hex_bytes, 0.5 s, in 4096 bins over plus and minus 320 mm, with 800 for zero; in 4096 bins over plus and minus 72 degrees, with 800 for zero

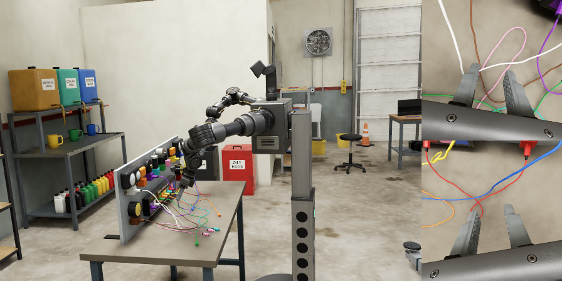R -87 510 2426, -37 93 -1, -11 -3 99, 33. L -194 601 1804, -42 91 3, 7 0 100, 33. Base. Camera 1584, -1 17 98, 100 5 0

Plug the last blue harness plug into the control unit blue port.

80F49290B9307794E3B41800800800800800800B2E800800800
